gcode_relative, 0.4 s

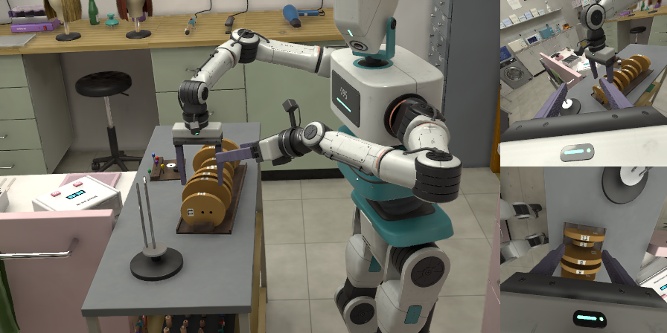R 527 -96 146, 0 0 -100, 94 -33 0, 92. L 466 85 301, 62 -70 -35, -77 -62 -14, 83. Base. Camera 725 1531 994, -18 -88 -45, -97 23 -6

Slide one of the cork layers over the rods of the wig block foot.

T1 G91 G1 X-0.2 Y0.1 Z-67.5
